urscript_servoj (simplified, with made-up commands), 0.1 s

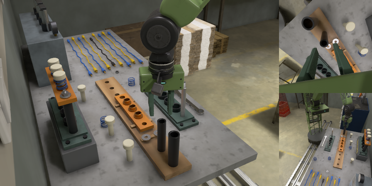R joints -8 39 105 0 36 73, 831 102 153, 1 0 -100, 90 43 1, 40. Torso joints 688. Base. Camera 660 679 600, 32 -79 -53, -94 -35 -4
servoj([-0.1329, 0.6746, 1.8334, -0.0047, 0.6269, 1.2670])
rq_move(156)
set_torso([0.688])
set_base([0.000, 0.000, 0.0000])

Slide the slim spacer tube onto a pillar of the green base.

servoj([-0.1380, 0.6862, 1.8453, 0.0032, 0.6111, 1.2608])
set_base([0.000, 0.000, 0.0002])
